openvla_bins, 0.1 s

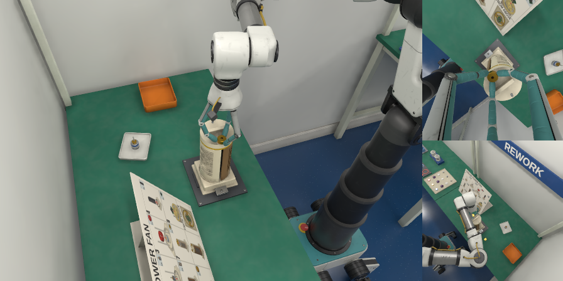R 30 -6 945, -3 63 77, -60 -63 49, 20, tips 0 -16 200, 14 9 199, -15 8 199. Base. Camera 979, 3 -63 -78

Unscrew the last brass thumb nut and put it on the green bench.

128 128 128 129 102 95 6 128 130 127 125 126 127 131 127 127 128 128 128
